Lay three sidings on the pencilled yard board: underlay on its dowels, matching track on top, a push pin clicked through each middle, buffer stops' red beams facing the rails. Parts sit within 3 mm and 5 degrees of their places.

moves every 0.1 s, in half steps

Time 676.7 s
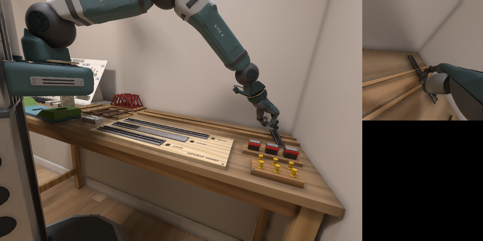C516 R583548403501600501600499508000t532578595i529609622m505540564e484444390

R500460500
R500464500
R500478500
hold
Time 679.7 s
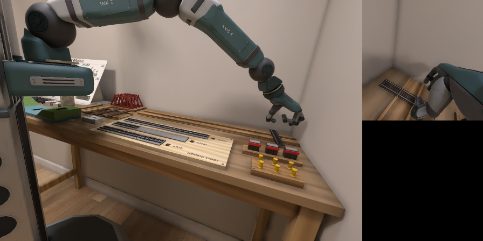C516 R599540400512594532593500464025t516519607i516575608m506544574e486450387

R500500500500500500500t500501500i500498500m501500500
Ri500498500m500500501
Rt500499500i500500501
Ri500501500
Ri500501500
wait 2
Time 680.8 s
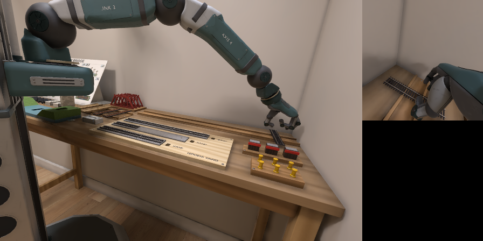C516 R600546405513594533593500464023t516520606i517573608m506544574e488456389

R505538517
R502536511502500498500
R501526504
R500520502
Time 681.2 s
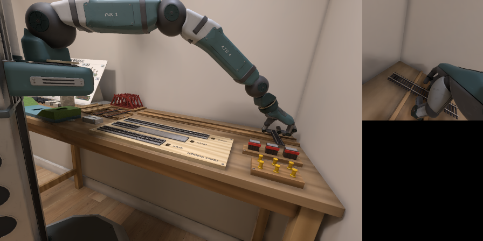C516 R600554407513593534593500464023t516520606i517573608m506544574e489462390

R500512500500500500500
R500508500
hold
hold
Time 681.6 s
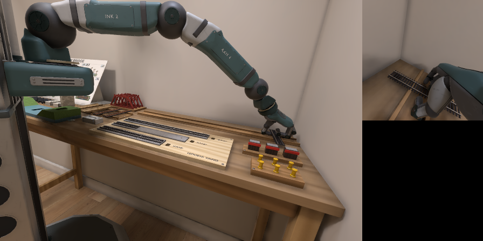C516 R600556407513593534593500464023t516520606i517573608m506544574e489464390

R500500500t501504500i501495500
hold
Rt501505500i500495500
Ri500495500
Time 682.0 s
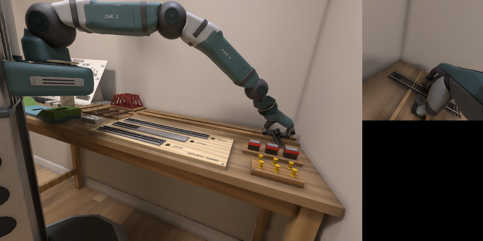C516 R601556408513593534593500464017t517524606i517568608m506544574e489464390

Ri500495500
Rt500502500i500495500
Ri500497500
Rt500501499i500498499m500500499
Rt500502499i500497498m500500497
Ri501497498
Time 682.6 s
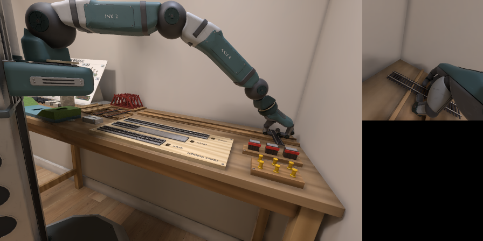C516 R601556408513593534593500464014t517525607i517565608m506544572e489464390

Rt500504499i501495498m500500497
Rm500500497
Rm500500497
R500498500
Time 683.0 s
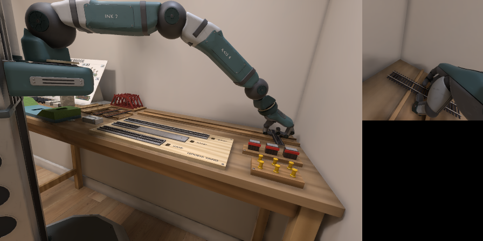C516 R600555408513593534593500464014t517526607i518566608m506544569e489464390

R500488500m500500497
R500472498
R498452489498500500500
R495440476496498499500
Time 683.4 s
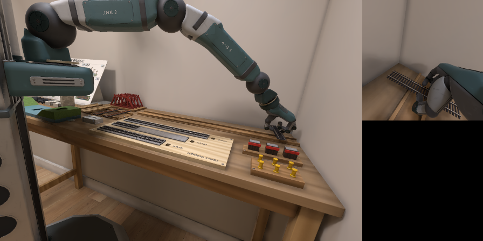C516 R600549406513593534593499464014t517526607i518565608m506544566e489459390

R487442451490494500500
R480448425484492501500
R476454407480492500500
R471458402480490500500
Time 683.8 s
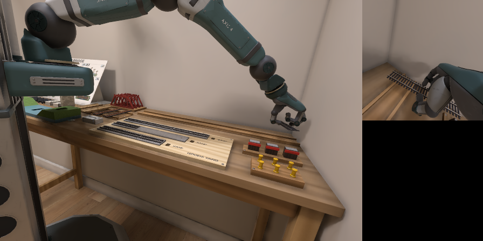C516 R596538390512596523595495470014t517526607i518565608m506544566e485447384

R468462404478490500500
R466462403478490500500
R462464405479490502500
R460462406479490502500
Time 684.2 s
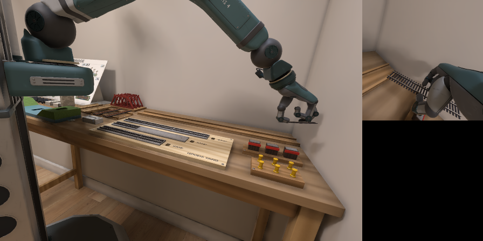C516 R589531370511599509597491478014t517526607i518565608m506544566e480436376

R455462407477490504500
R453462409477490504500
R451462411477490504500
R452462415479490504500
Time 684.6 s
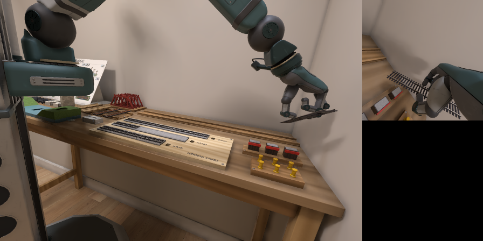C516 R579523351510599494599490487014t517526607i518565608m506544566e473426370

R457468428481492504500
R466476446485494503500
R480486469
hold
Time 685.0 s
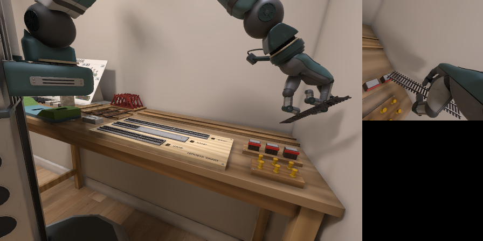C516 R573518342509599486599490491014t517526607i518565608m506544566e468421367

R499500496500500502500
hold
hold
hold
